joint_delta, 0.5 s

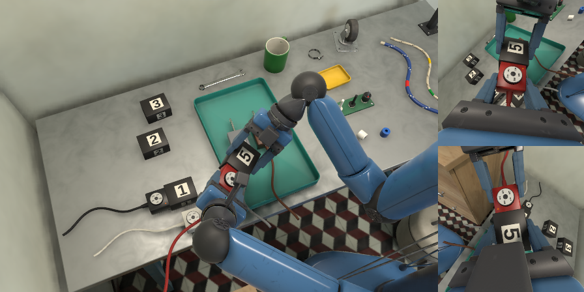R joints 67 -1 130 50 -109 -88, 356 -458 220, 71 16 -68, 55 -73 40, 65. L joints -49 55 38 46 -79 72, 420 -407 225, -37 -64 -67, -54 74 -40, 55. Torso joints 703. Camera 555 -101 1033, -17 -44 -88, -93 37 0

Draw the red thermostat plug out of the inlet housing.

R502497502503503498490 L521501505504480490490
